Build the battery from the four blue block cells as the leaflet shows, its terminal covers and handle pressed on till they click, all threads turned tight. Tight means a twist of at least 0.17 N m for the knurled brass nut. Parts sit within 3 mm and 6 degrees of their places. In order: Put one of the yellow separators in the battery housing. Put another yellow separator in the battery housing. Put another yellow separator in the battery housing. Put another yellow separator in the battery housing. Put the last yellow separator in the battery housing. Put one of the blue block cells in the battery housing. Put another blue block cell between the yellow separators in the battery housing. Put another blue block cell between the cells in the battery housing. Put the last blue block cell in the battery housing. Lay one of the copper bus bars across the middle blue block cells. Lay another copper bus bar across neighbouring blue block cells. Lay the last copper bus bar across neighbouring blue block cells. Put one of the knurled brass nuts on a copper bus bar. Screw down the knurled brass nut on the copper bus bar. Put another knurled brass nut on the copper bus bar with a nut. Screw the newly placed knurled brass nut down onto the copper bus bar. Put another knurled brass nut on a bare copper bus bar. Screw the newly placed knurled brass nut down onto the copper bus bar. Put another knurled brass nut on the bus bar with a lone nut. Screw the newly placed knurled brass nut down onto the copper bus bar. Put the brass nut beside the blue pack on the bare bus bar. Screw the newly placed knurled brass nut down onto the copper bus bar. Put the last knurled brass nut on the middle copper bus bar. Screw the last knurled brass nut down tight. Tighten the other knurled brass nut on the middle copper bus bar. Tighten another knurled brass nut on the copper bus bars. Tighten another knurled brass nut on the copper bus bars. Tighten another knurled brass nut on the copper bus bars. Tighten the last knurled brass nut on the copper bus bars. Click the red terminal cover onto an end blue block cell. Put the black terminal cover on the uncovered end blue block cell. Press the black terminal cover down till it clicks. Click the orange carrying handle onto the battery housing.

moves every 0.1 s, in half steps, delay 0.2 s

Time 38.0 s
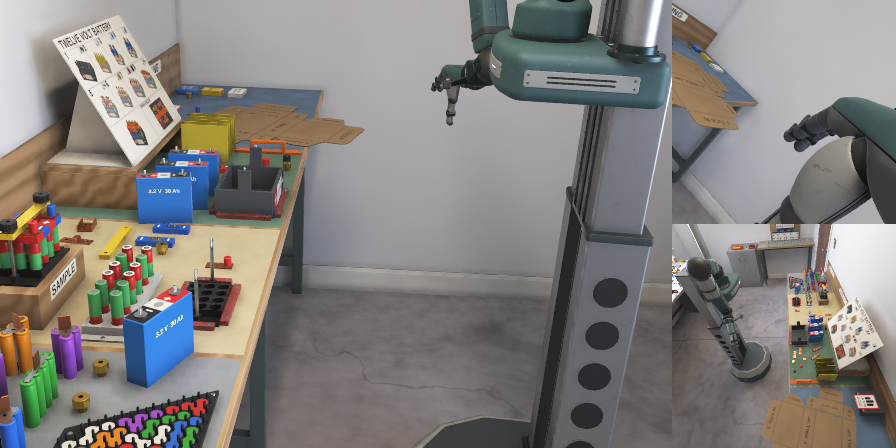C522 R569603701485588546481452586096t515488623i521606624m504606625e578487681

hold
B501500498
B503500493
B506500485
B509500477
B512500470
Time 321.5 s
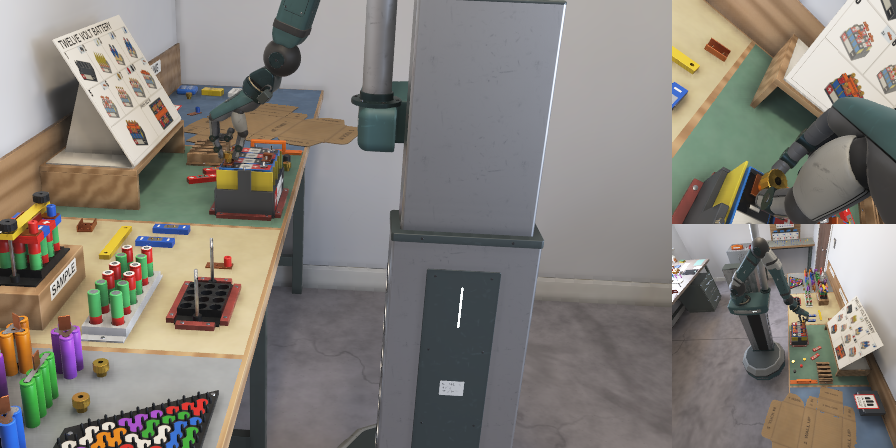C522 R448621644500600501403500525008t516530625i516562626m507544573e511488631

Rt489501500i510499500
Rt485505500i514495500
Rt488507499i512494499
Rt495508499i504493499
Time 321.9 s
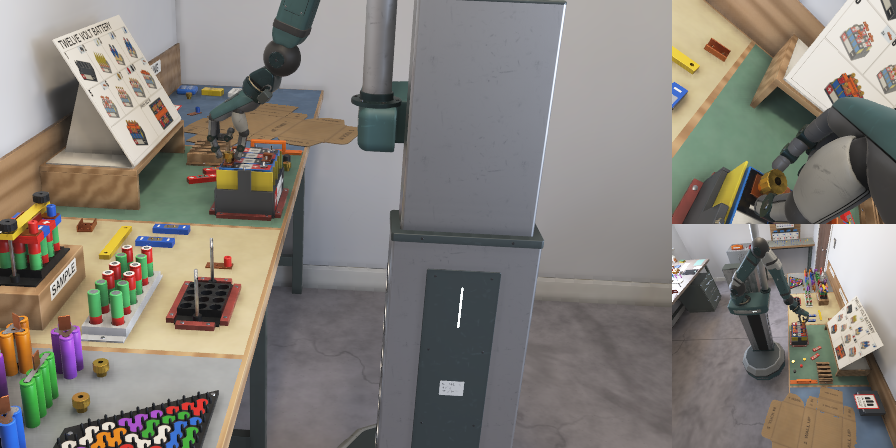C522 R448621644500600501403500525014t512526625i520566626m507544573e512488631

Rt504510499i497490498
Rt509512499i494488497
Rt510507500
Rt509507499i495493498
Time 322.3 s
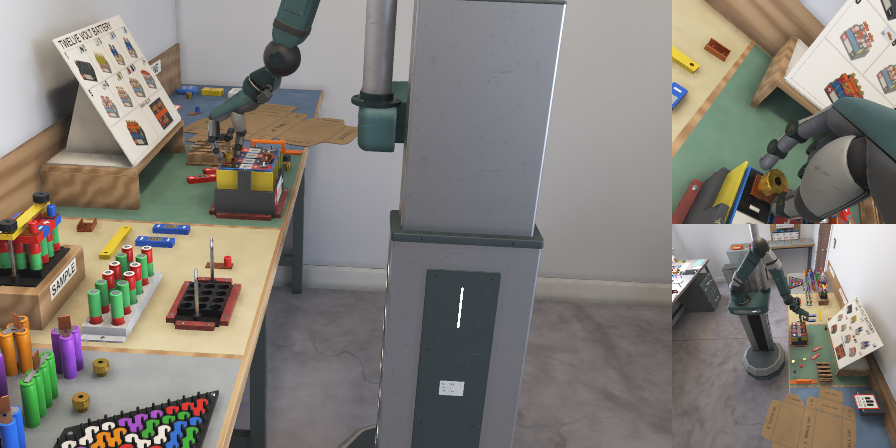C522 R448621644500600501403500525000t502535624i529557625m507544573e511488631

Rt510506498i495493497
Rt510507498i494493497
Rt511507497i494493496
Rt511509497i494492496
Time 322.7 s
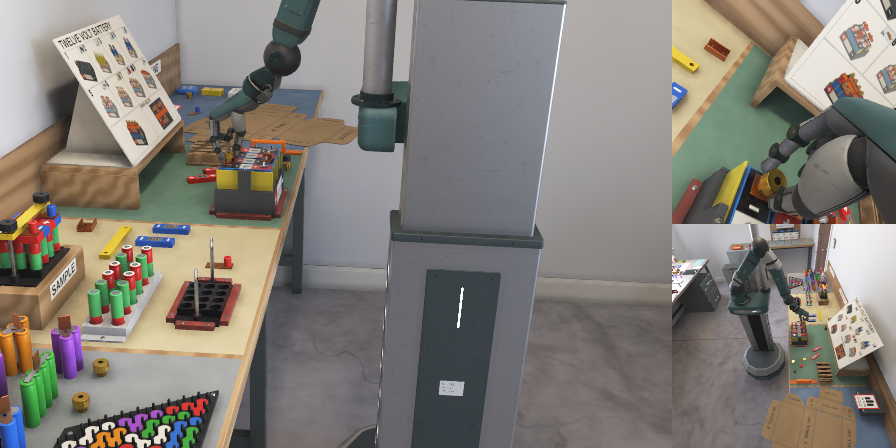C522 R448621644500600501403500525000t505535624i526557626m507544573e512488631

Rt512510497i495491497
Ri496490497
Rt510512497
Rt505500500i498501500
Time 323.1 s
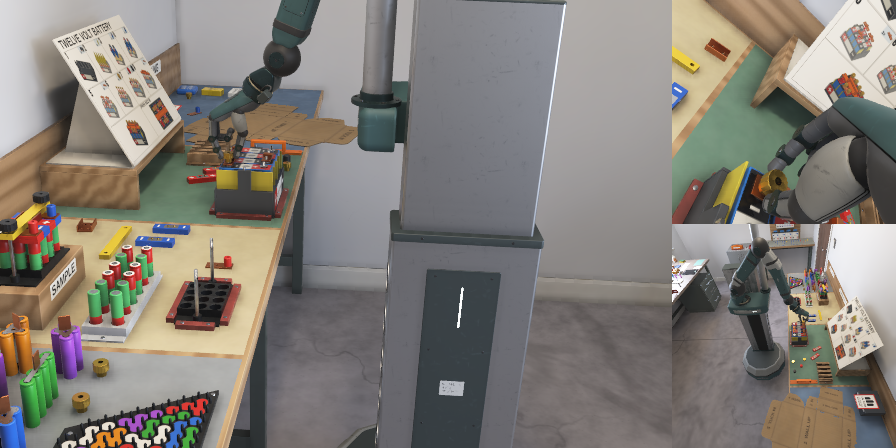C522 R448621644500600501403500525006t510531624i519561625m507544573e511488631

Rt503497500i499504500
Rt501495499i499505500
Rt497496499i501504499
Rt491499500i507501500
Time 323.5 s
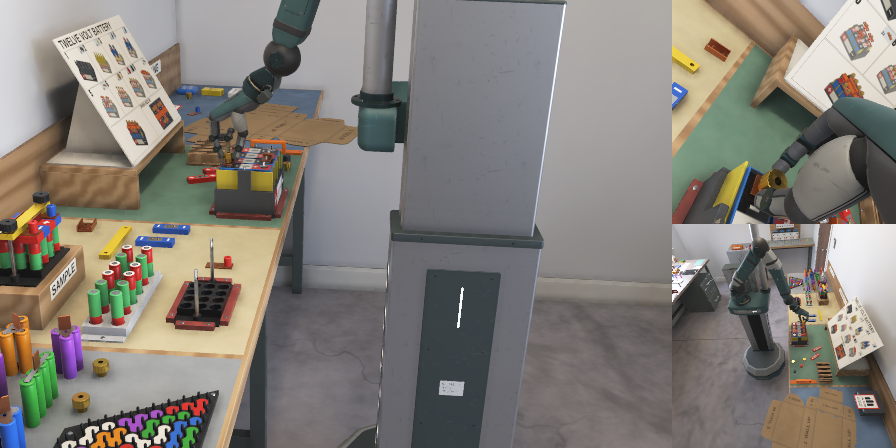C522 R448621644500600501403500525009t517529625i516563626m507544573e512488631

Rt486503500i512497500
Rt486507500i513494500
Rt493508500i508493500
Rt501510500i500491499
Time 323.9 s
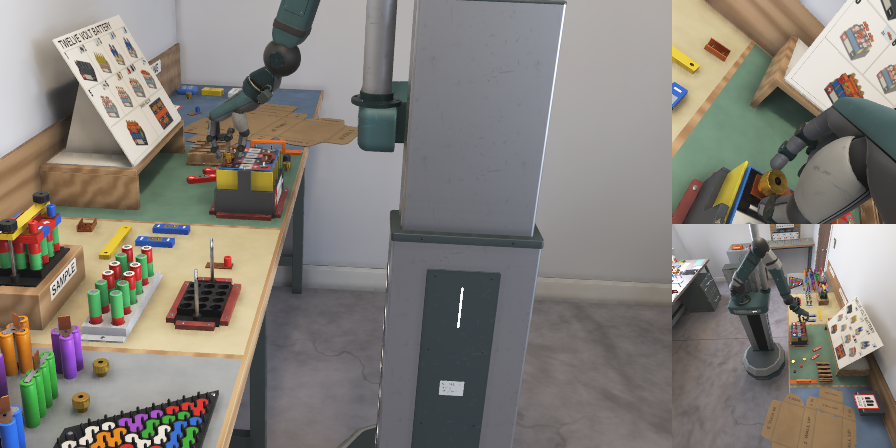C522 R448621644500600501403500525014t511526624i520566626m507544573e511488631

Rt508512499i495488498
Rt509511498i493488496
Rt509507499i495492497
Rt509506499i495493497
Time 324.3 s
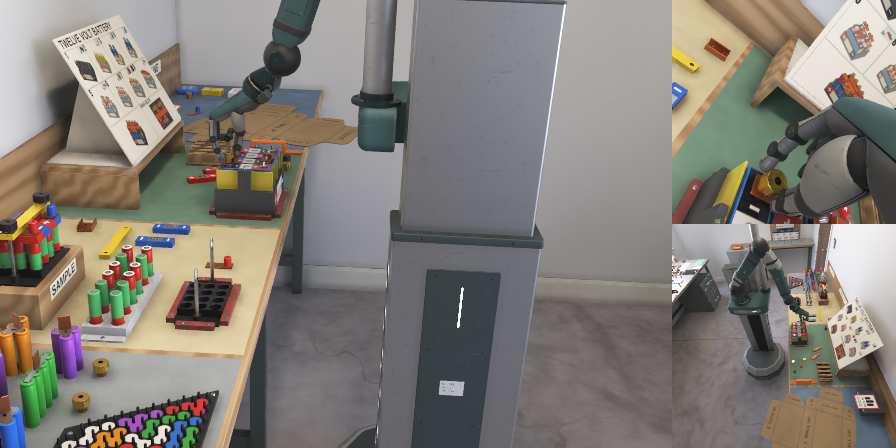C522 R448621644500600501403500525000t503536625i528557625m507544573e511488631

Rt510506498i495493497
Rt511507498i495493497
Rt512508497i495492496
Rt512509497i495491496
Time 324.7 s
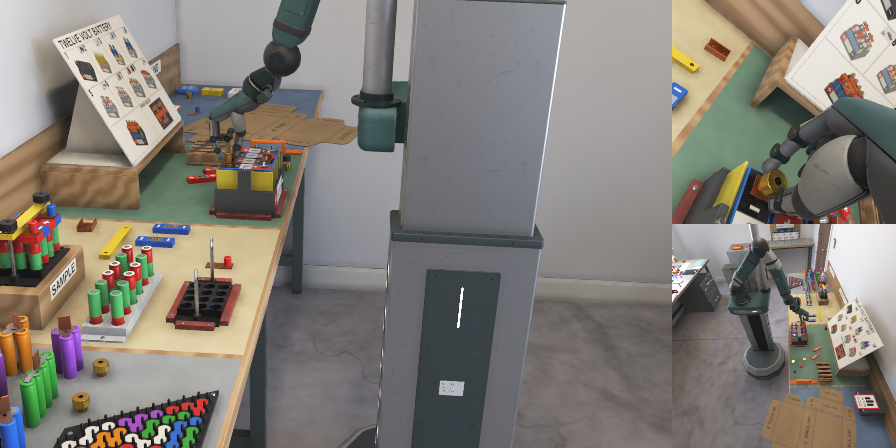C522 R448621644500600501403500525001t505535624i525558626m507544573e511488631

Rt511511496i495491496
Rt510512496
hold
Rt503498500i498503500
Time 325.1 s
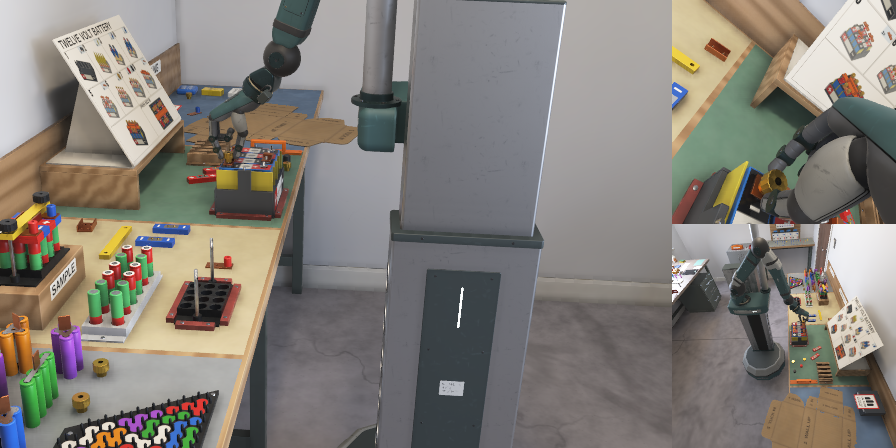C522 R448621644500600501403500525006t512531624i519561626m507544573e511488631

Rt502495500i498505500
Rt500495500i500505500
Rt494498500i505503500
Rt488502500i511499500
